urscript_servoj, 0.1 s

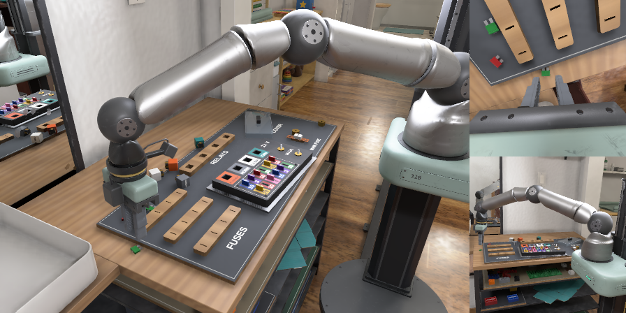R joints 53 69 25 47 -23 65 -20, 565 -490 57, 6 0 -100, 26 97 2, 26. Torso joints 481. Base. Camera 948 -71 521, -77 -41 -49, -47 88 0
servoj([0.9261, 1.2070, 0.4285, 0.8178, -0.3956, 1.1388, -0.3462])
rq_move(195)
set_torso([0.481])
set_base([0.000, 0.000, 0.0000])

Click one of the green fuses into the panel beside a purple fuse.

servoj([0.8781, 1.3009, 0.4053, 0.6585, -0.4027, 1.2197, -0.3449])
